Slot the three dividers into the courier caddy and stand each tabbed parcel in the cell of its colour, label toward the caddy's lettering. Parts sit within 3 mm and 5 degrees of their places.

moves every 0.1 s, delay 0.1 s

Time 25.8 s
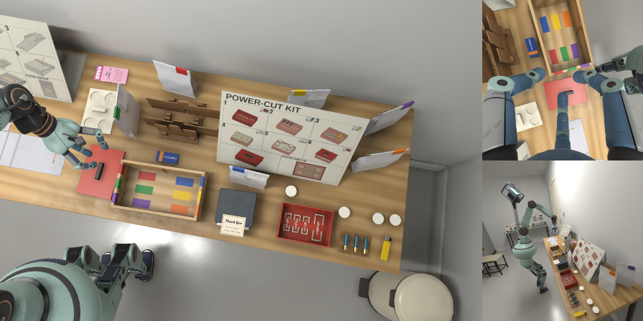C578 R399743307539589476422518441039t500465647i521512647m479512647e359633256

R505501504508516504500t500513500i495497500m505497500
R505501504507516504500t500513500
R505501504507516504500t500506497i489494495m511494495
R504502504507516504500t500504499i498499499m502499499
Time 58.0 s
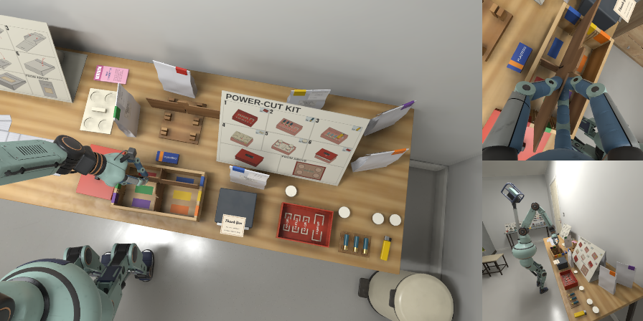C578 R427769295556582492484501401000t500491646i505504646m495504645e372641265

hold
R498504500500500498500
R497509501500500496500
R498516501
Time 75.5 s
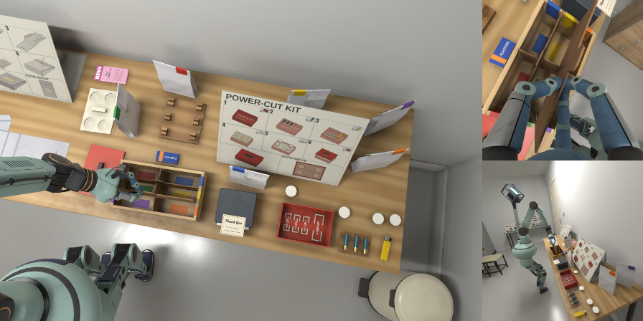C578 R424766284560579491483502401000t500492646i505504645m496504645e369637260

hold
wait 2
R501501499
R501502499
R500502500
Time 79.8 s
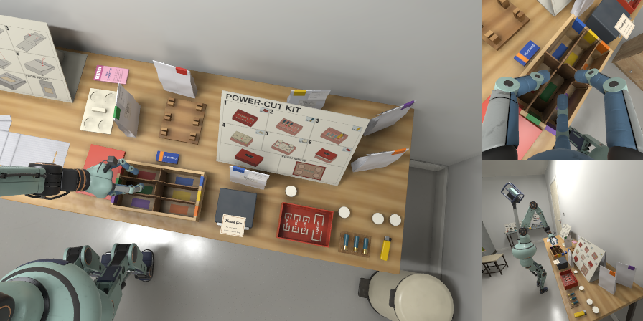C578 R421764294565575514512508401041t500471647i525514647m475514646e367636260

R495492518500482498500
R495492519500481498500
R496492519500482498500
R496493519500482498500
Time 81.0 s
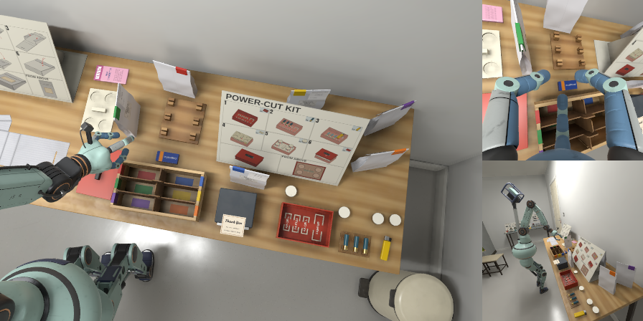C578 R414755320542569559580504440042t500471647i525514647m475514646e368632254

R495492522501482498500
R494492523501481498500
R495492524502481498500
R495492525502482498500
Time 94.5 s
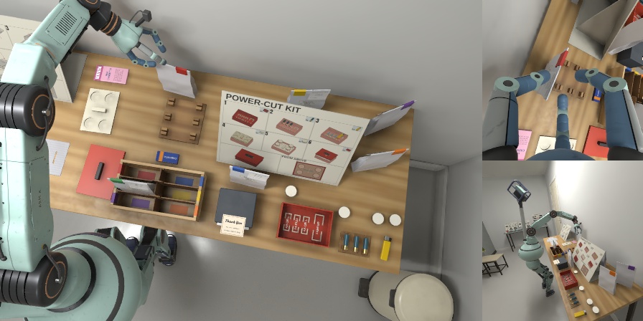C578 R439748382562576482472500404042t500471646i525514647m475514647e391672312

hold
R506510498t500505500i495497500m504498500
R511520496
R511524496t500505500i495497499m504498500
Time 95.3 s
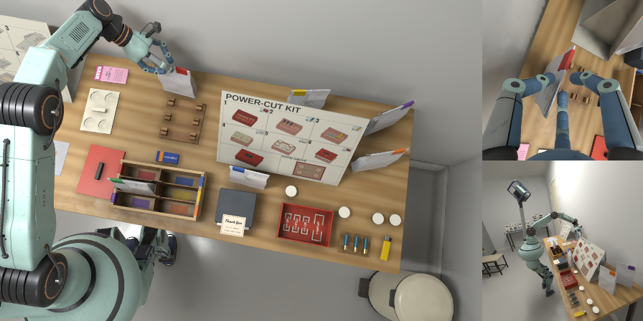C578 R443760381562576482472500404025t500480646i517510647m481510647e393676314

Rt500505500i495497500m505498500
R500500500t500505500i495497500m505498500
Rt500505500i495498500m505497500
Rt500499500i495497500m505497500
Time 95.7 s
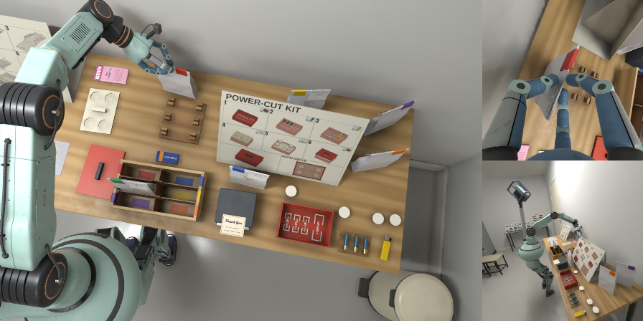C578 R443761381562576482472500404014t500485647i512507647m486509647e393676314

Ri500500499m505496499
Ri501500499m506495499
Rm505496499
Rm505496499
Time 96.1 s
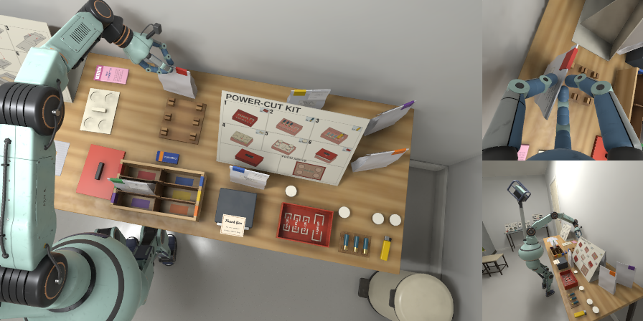C578 R443761381562576482472500404011t500483647i511507646m491506647e393676314

Rt500502499i499499500m502498499
Rt500507497i493496497m506495496
Rt500512495i488493493m511492492
R500498500t500513494i487492492m514490490
R500487500
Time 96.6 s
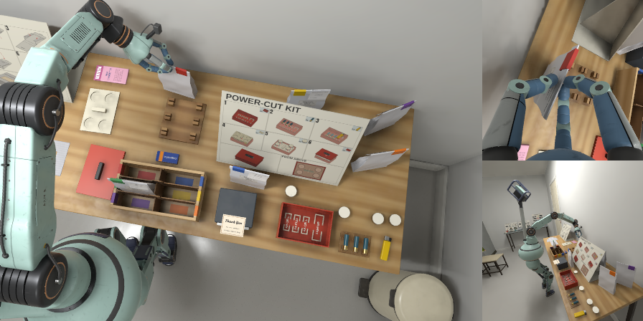C578 R443761381562576482472500404005t500484647i508505645m495505646e393676314

R500473499500499500500t500512494
R498460497501498500500
R494452495501496500500
R488455490500491500500
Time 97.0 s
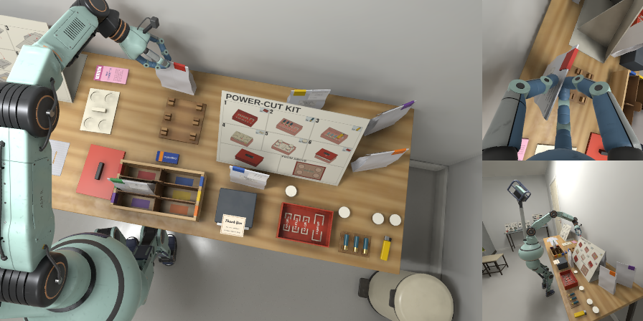C578 R443750380562577483474501404004t500485646i507504644m496505646e392670311

R483462485499486500500
R483475485499483500500
R488486488499481500500
R491493491499481500500
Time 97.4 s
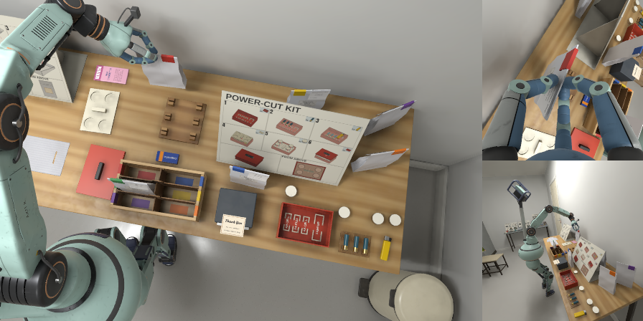C578 R437734375564576496493500400004t500485646i507504644m496505646e388652299

R491494492500481500500
R491495491500481500500
R492495491500481499500
R493496491501481499500
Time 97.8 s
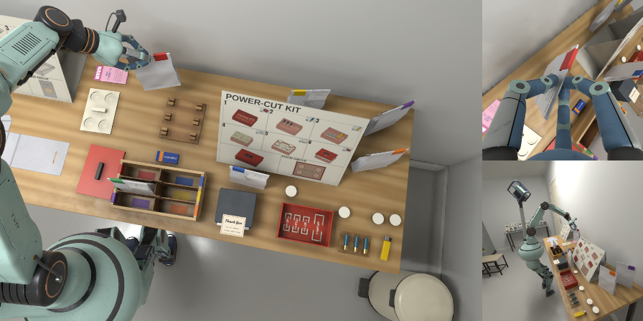C578 R433732372563576514522500402004t500485646i507504644m496505646e386641288

R493497492501481499500
R493497492501481499500
R492497492501481499500
R492498491501481499500
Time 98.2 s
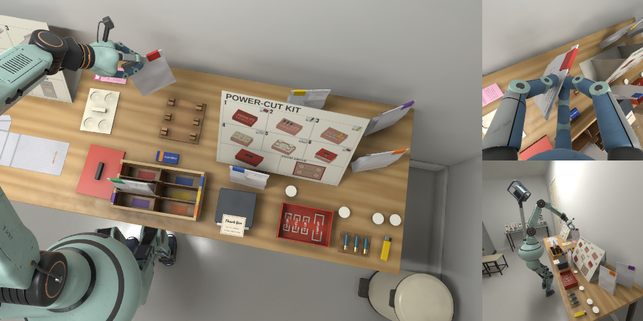C578 R429730369558574533549500413004t500485646i507504644m496505646e385634278

R493498492501481499500
R493498492500481499500
R493499492499481499500
R492499491499481500500
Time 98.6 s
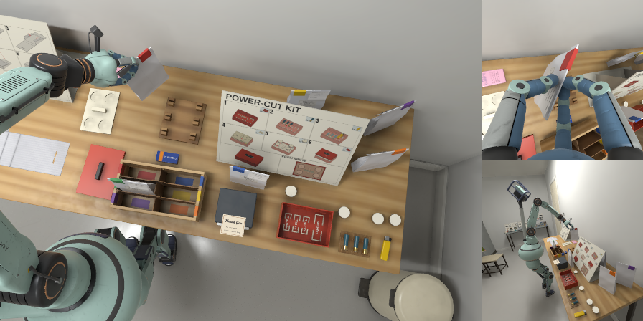C578 R426729366548573549572500430004t500485646i507504644m496505646e385629269

R492499491499481501500
R492499491499481501500
R491499491499481501500
R491499490500480500500
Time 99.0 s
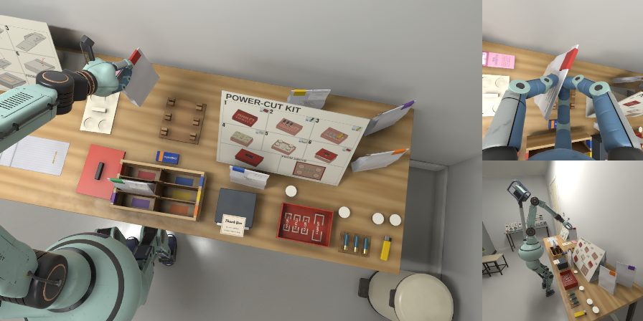C578 R421729362530574561590499457004t500485646i507504644m496505646e386625260

R491500490500481500500
R491501490500481500500
R491501491501481500500
R491500491501481500500
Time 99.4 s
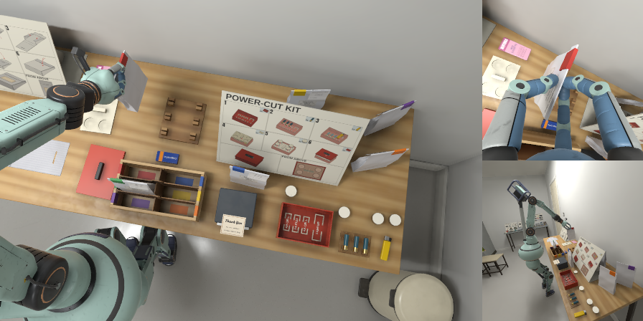C578 R417728358514574566598498482004t500485646i507504644m496505646e386624256

R491500491501480500500
R492500492500480500500
R493500494500481500500
R494500494500481499500
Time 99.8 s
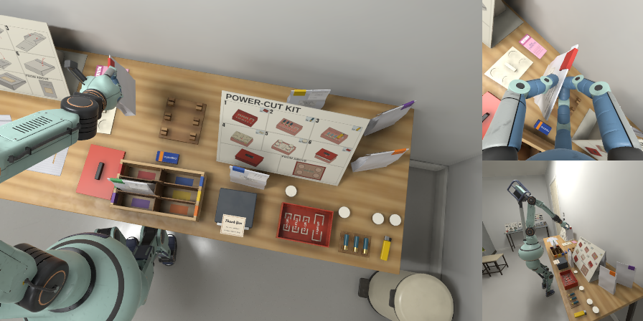C578 R413728355494573568599498511004t500485646i507504644m496505646e388624255

R494500494499481499500
R493500493498481500500
R493500494498481500500
R493500494498480500500
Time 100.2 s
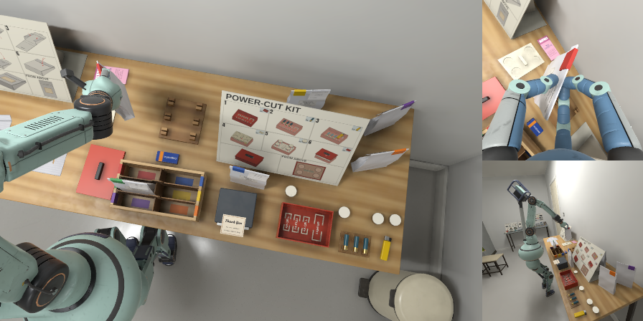C578 R409728352476574563592497539004t500485646i507504644m496505646e390625257

R492500494498480500500
R493500493499481500500
R493500493499481500500
R492500494499481500500
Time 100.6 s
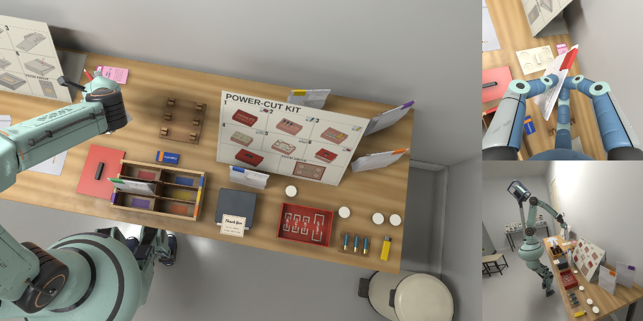C578 R405728348460575552577497564004t500485646i507504644m496505646e393626260

R492500494500481500500
R492500494500481501500
R491500494500480501500
R491500493500481500500
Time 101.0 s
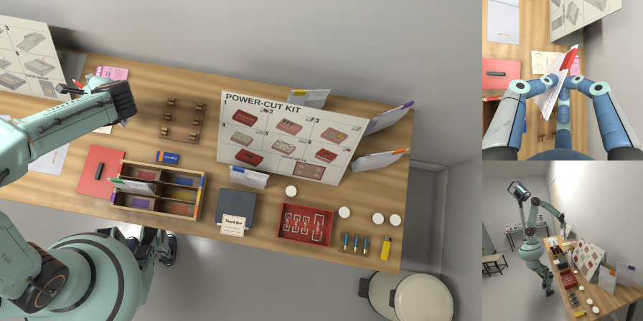C578 R402728345447576537555498583004t500485646i507504644m496505646e396628265

R490500492500481500500
R487500490500481500500
R486500489500482500500
R484500487500486500500
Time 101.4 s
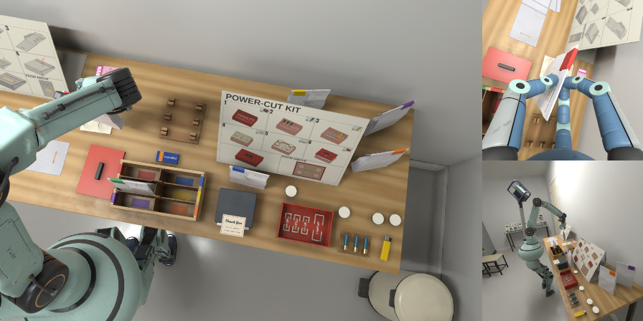C578 R397728341438576521529498596004t500485646i507504644m496505646e398630269

R484501487500490501500
R489501491500494501500
hold
hold
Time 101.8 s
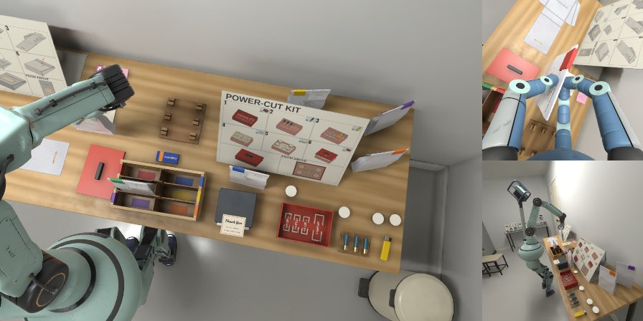C578 R391729336435576511513498599004t500485646i507504644m496505646e396630269

hold
B499499500
B496494500
B492487500
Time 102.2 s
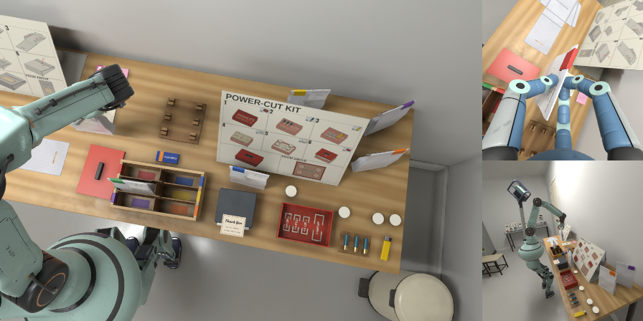C578 R391729336435576510513498599004t500485646i507504644m496505646e396630269

R502500499500500500500 B488480500
B485474500
B482470500
B480467500
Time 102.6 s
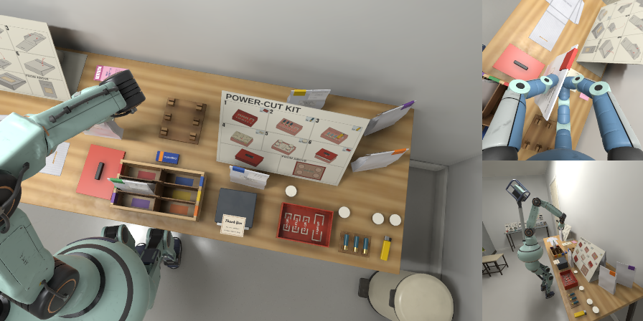C578 R399729332436576510513498599004t500485646i507504644m496505646e404630265

B480466500
B481467500
B482469500
B484473500
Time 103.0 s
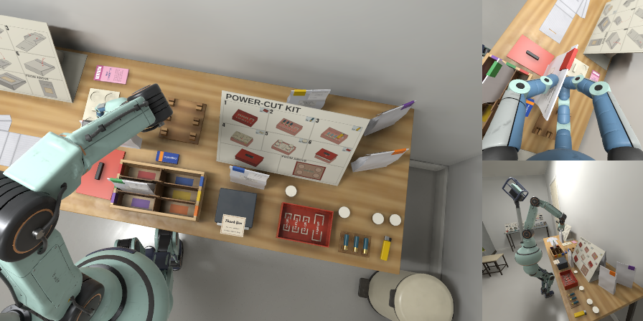C578 R414729324435576510513498599004t500485646i507504644m496505646e419630257

B486477500
B490483500
B494490500
hold
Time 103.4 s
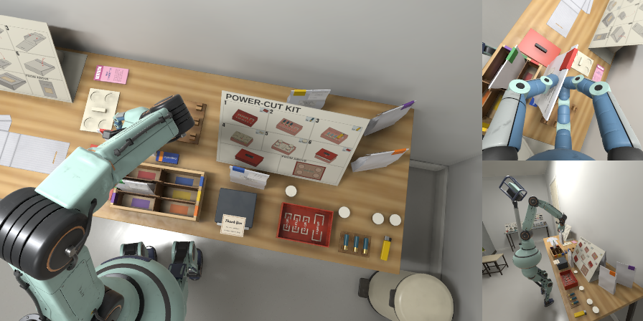C578 R425729318435576510513498599004t500485646i507504644m496505646e430630251

hold
hold
hold
hold
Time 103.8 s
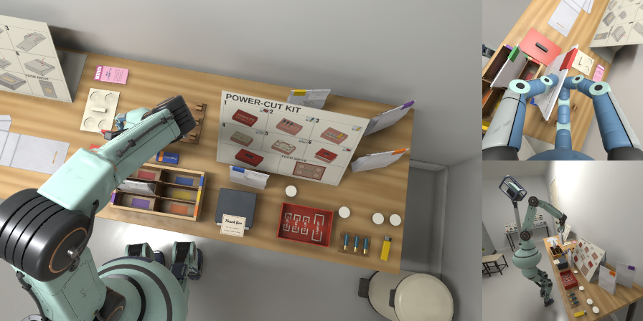C578 R425729318436576510513498599004t500485646i507504644m496505646e431630251

R500490494
R499480488
R499471479
R499469473
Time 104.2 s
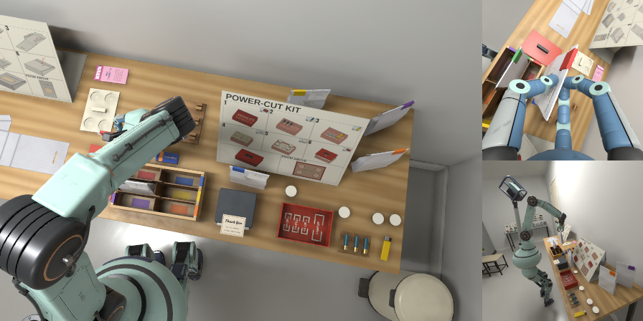C578 R425725316436576510513498599004t500485646i507504644m496505646e429628247

R499480472
R499497476
R500519486
R500534496
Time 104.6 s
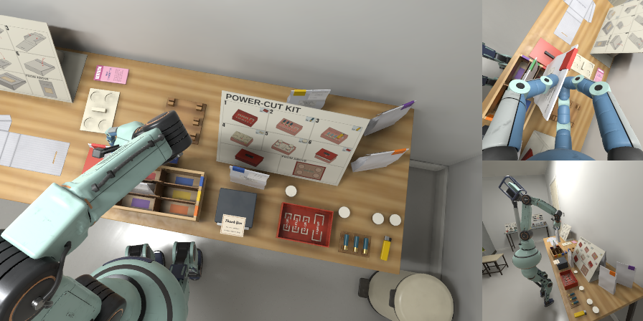C578 R424717304436576511514497599004t500485646i507504644m496505646e424624236

R500534500
R500525500
R500513500
hold
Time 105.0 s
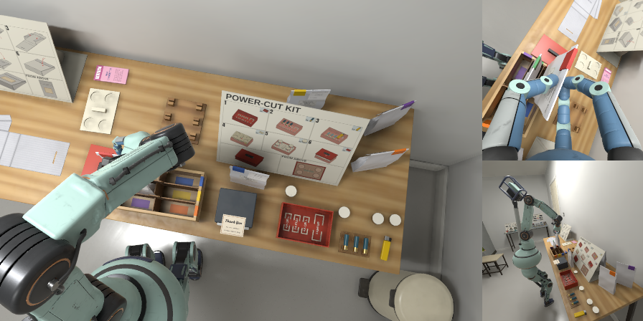C578 R424730303435576510513498599004t500485646i507504644m496505646e428626242

hold
hold
hold
R500509500499501499500
R499520499499502499500
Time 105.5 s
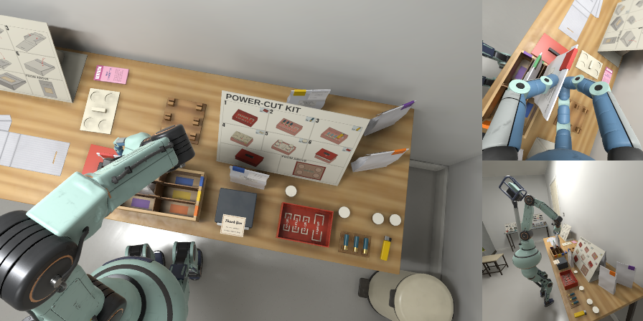C578 R424731303435576510513498599004t500485646i507504644m496505646e428626243

R499528499
R500533500
R500537501
R500539501
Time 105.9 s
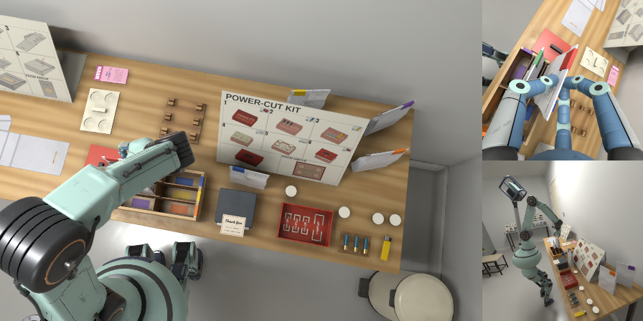C578 R424744303436576511515499599004t500485646i507504644m496505646e433631252

R499533500
R500525500
R500517500
R500510500
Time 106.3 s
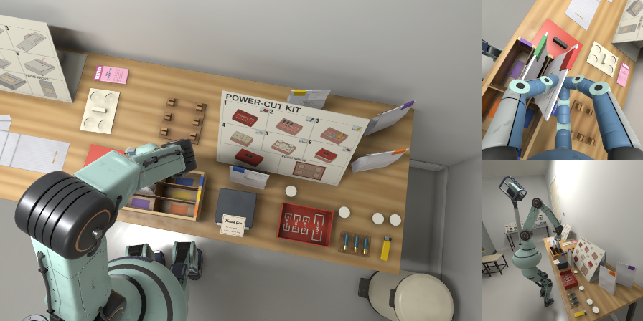C578 R424756303436576511515499599004t500485646i507504644m496505646e437636259

R500504500
hold
hold
R500501499t500506498i494497497m506495496
R500501498t500499500i499500500m501500500
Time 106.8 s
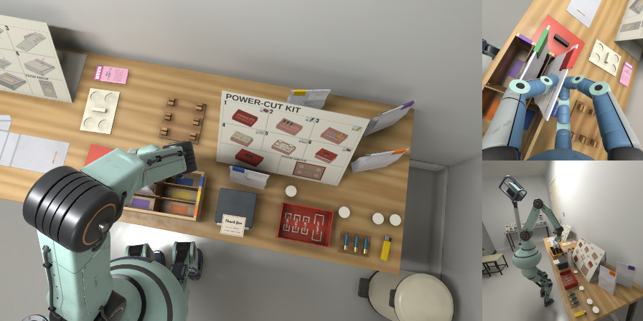C578 R424759303436576511515499599004t500485646i507504644m496505646e438637260

Rt500498500i502501500m498501500
Rt500496500i503502500m496502500
Rt500493500i507504500m489505500
Rt500493500i508504501m487505500
